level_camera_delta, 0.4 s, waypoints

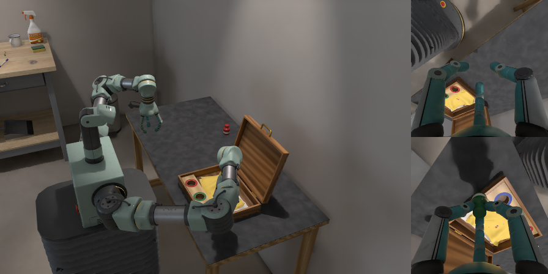R 114 1076 1103, 0 100 0, -69 0 72, 20, tips 0 -19 147, 17 10 146, -14 8 146. L -248 997 1527, 0 100 0, -32 0 95, 46, tips 0 31 147, 27 -15 147, -27 -16 147. Base. Camera 1217, 1 56 83, 100 -3 0

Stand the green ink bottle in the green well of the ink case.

R391509641500500501485t500505498i494496497m506496497 L500500501500500500499t500500500i500500500m500500500 B500500500
